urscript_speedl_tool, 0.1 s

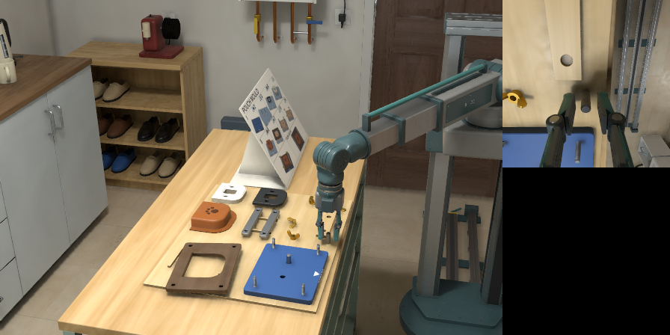R 190 958 1569, 0 100 0, 97 0 -25, 28. Base. Camera 996, -1 43 90, 100 2 0

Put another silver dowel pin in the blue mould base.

speedl(in_tool([0.000, 0.000, 0.000, 0.00, 0.00, 0.00]), a=5)
rq_move(255)
set_base([0.000, 0.000, 0.00])
